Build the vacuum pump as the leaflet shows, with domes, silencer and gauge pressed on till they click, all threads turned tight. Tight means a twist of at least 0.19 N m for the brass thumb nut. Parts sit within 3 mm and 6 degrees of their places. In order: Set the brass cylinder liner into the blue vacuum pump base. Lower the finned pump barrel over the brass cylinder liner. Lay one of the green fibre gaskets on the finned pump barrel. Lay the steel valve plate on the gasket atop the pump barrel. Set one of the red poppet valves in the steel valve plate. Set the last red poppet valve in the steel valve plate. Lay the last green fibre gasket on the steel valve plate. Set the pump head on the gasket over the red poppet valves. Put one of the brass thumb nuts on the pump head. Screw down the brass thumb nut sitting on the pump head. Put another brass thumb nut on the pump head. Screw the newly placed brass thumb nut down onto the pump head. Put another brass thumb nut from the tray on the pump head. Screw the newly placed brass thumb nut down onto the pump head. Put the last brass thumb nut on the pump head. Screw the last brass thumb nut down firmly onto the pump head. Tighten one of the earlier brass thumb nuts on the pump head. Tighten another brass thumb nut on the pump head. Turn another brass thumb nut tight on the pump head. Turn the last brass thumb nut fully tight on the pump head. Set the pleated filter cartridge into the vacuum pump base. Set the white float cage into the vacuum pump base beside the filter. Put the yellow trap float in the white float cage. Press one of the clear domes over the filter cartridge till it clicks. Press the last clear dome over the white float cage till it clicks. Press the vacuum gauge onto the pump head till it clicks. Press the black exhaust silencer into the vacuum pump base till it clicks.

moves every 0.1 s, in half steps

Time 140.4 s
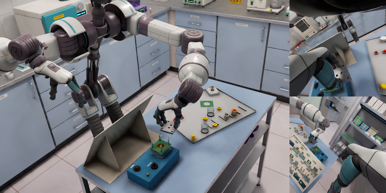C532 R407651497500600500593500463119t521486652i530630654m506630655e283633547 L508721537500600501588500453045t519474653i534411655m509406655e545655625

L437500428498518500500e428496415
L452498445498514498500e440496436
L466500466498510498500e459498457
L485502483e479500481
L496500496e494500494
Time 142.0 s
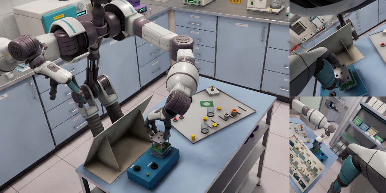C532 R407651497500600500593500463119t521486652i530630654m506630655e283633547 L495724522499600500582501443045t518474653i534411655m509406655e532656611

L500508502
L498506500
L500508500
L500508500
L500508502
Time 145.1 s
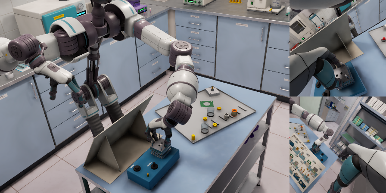C532 R407651497500600500593500463119t521486652i530630654m506630655e283633547 L495735522498600500583501444045t518474653i534411655m509406655e530664610

hold
L500502502
hold
L500502500
L500498500
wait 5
L500500500t506468491i498514496
Lt504482496i499507498m500509497
Lt503498499i499498500m500502499
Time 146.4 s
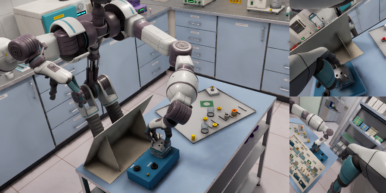C532 R407651497500600500593500463119t521486652i530630654m506630655e283633547 L495735522499600500583501444045t518474653i534411654m509406655e530664611

Lt503505500i500494500m500499500
Lt503506500i500493500
L500498500t503507500i500495500m500499500
L500486500
L500472500
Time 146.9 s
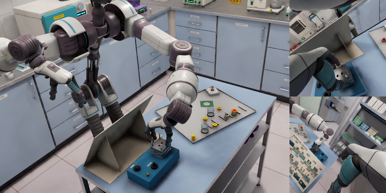C532 R407651497500600500593500463119t521486652i530630654m506630655e283633547 L495733522499600500583501444056t522481653i533404654m509405655e530663611

L500460500t499499500
L500456500
L500460500
L500472500
L500486500502500500500
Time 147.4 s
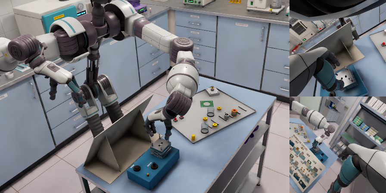C532 R407651497500600500593500463119t521486652i530630654m506630655e283633547 L495724522499600500583501444054t521480653i533404654m509405655e532659611

hold
hold
hold
Lt500501501i500499501m500501500
Lt500508502i498490502m499513494
Lt500520501i494478501m498531475
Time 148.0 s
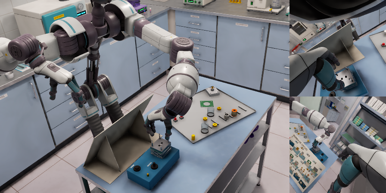C532 R407651497500600500593500463119t521486652i530630654m506630655e283633547 L495724522499600501583502444058t521484654i532398656m508413651e531659611

Lt500528499i493471499m499538451
Lt500526497i492477496m500524453
Li493488497m501509467
Lm501501486
Lm501501493
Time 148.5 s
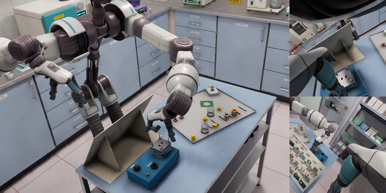C532 R407651497500600500593500463119t521486652i530630654m506630655e283633547 L495724522499600501583502444085t521513652i522370653m508445596e531659611

hold
L509502509500498500500t500497501i500503501e511494509
L525504522500494500500t500494502i500506502e528496526
L544506537500488500500t500491501i500509501e545502547
L561508552500484500500t500489501i500510501e558508566
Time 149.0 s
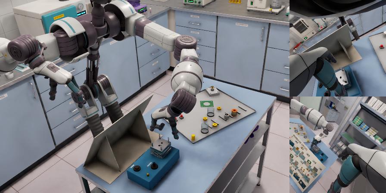C532 R407651497501600500593500463119t521486652i530630654m506630655e283633548 L501725528499600501586501449073t521506654i522379655m509445593e537659616

L572510565500482500500t500489500i500510500e565508581
L573516571500482500500t500490500i500510500e564510587
L567520575500480500500t500490500i500511500e560512592
L559524576500480500500t500490500i500511500e556514596
L551526582500480502500t500490500i500511500e551514600
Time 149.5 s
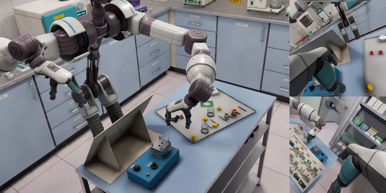C532 R407651497501600500593500463119t521486652i530630654m506630655e283633548 L519730548500600500594500466049t521490654i522396655m509445593e554661640

L542534587502478502500t500491500i500511500e545518603
L532536588502478500500t500491500i500511500e539518605
L520540592500480500500t500491500i501511500e533520606
L508540593500480500500t500491500i501511500e529518608
L500540594500480500500t500491500i501511500e523516606
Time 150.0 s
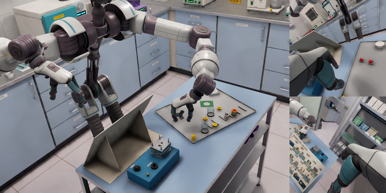C532 R407651497501600500593500463119t521486652i530630654m506630655e283633548 L525740572500600500599500485027t521476654i523413655m509446593e564666669

L490540594500482502500t500490500e515516603
L482538593500482502500t500489500i500506500e509514603
L478536589502482500500t500496499i500505499m500500499e505512597
L476536585502484500500t502480494i504522493m500500497e502510590
L479530569500486502500t500498500i500501500m499500500e499508576
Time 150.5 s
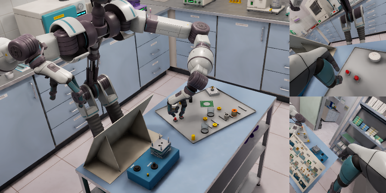C532 R407651497501600500593500463119t521486652i530630654m506630655e283633548 L520750596501600500600499502000t522459651i525431652m509445591e566669696

L485522549500490502500t499499501m500500501
L492516530t499500500i499498501m500500501
L497506510500498500500t502478492i504521492m500500497
Lt500501501i500497501m500501500
Li498490503m500500501
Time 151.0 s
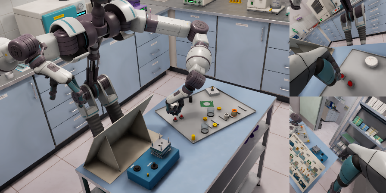C532 R407651497501600500593500463119t521486652i530630654m506630655e283633548 L518753601500600500600500506000t522454651i525430653m508446592e566670704

hold
L502508500
L502522500t500501500
L502530500500502502500
L502526498
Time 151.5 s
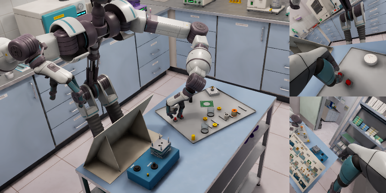C532 R407651497500600500593500463119t521486652i530630654m506630655e283633547 L519757601499600500600501505007t521462653i523422655m509445593e565672704

L500518498500500500500
hold
hold
hold
Lt500496500i501504500
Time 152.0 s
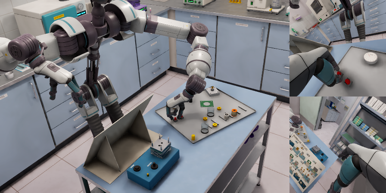C532 R407651497501600500593500463119t521486652i530630654m506630655e283633547 L519759601499600500600501505007t521462653i523422655m509445593e565673703

Lt500494500i501505500
Li501505500
Lt500495500i500505500
Lt500499500i500503500
Lt500497499i500503499m500500499
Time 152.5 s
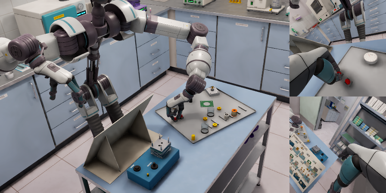C532 R407651497500600500593500463119t521486652i530630654m506630655e283633547 L519759601499600500600501505000t521457654i524427655m508445593e565673703

Lt500494498i501505498m500501496
hold
Lt501493498i501507498m500500496
Lm500500496
L500496500m500500496
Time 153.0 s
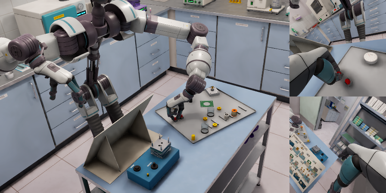C532 R407651497500600500593500463119t521486652i530630654m506630655e283633547 L519759601499600500600501505000t521455653i524428655m509446588e565673703

L500478500m500500496
L502454494e508476497
L510438469500506500500m500500496e510470469
L516436441500512500500e508476436
L520446417502516500500e502484410
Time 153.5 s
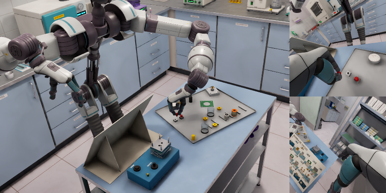C532 R407651497500600500593500463119t521486652i530630654m506630655e283633547 L521745593499600500600501499000t521456653i524428655m509446582e567668697

L523458403502520500500m500499499e495490393
L521462397500522500500e490488385
L515464399500522500500e486486383
L505462400500522500500e478484382
L495460399500522498500e470482382
